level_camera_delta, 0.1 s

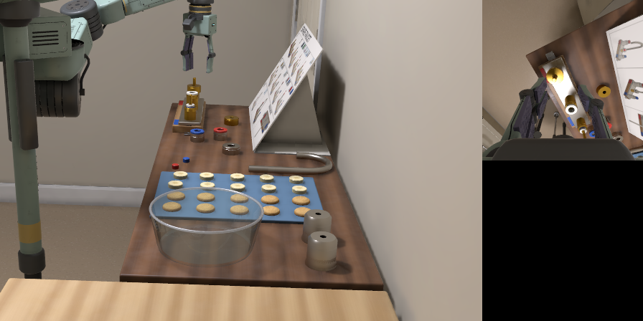R -102 420 2026, 0 100 0, 92 0 -40, 56. Base. Camera 558, 2 33 94, 100 -5 0

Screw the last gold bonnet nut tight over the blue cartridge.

R530507467500455500500
